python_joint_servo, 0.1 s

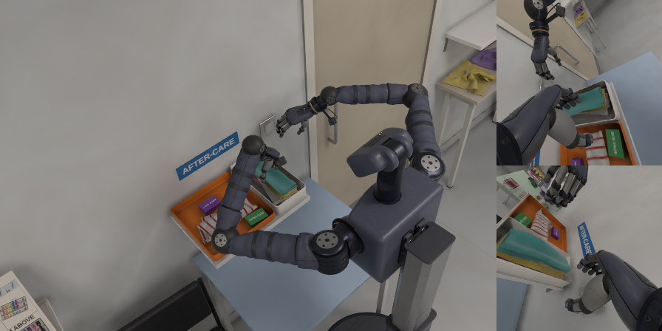R joints 106 49 -97 98 110 -37 -28, 600 -106 522, 35 18 -92, 32 90 29, 66, tips 15 6 124, 21 88 126, 4 88 126, -13 88 121, -27 89 109. L joints 81 37 -46 109 91 -98 -5, 470 116 556, 8 16 -98, -32 94 13, 68, tips 15 -5 124, 21 -89 125, 4 -89 125, -13 -89 122, -27 -89 109. Torso joints 875. Base. Camera -460 776 1763, 60 -37 -71, -63 -77 -13
right.servo_j([1.844, 0.853, -1.700, 1.715, 1.911, -0.653, -0.495])
right.gripper.move(0.066)
right.move_thumb(0.015, 0.006, 0.124)
right.move_index(0.021, 0.088, 0.126)
right.move_middle(0.004, 0.088, 0.126)
right.move_ring(-0.013, 0.088, 0.121)
right.move_little(-0.027, 0.089, 0.109)
left.servo_j([1.421, 0.644, -0.811, 1.903, 1.581, -1.717, -0.083])
left.gripper.move(0.068)
left.move_thumb(0.015, -0.005, 0.124)
left.move_index(0.021, -0.089, 0.125)
left.move_middle(0.004, -0.089, 0.125)
left.move_ring(-0.013, -0.089, 0.122)
left.move_little(-0.027, -0.089, 0.109)
torso.move(0.875)
base.move(0.000, 0.000, 0.000)

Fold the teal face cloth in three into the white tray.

right.servo_j([1.844, 0.952, -1.720, 1.790, 1.919, -0.606, -0.458])
right.gripper.move(0.074)
right.move_thumb(0.015, 0.002, 0.124)
right.move_index(0.021, 0.091, 0.126)
right.move_middle(0.004, 0.091, 0.126)
right.move_ring(-0.013, 0.092, 0.121)
right.move_little(-0.028, 0.093, 0.108)
left.servo_j([1.445, 0.648, -0.813, 1.886, 1.602, -1.754, -0.046])
left.gripper.move(0.074)
left.move_thumb(0.015, -0.002, 0.124)
left.move_index(0.021, -0.092, 0.125)
left.move_middle(0.004, -0.092, 0.125)
left.move_ring(-0.013, -0.093, 0.122)
left.move_little(-0.027, -0.094, 0.107)
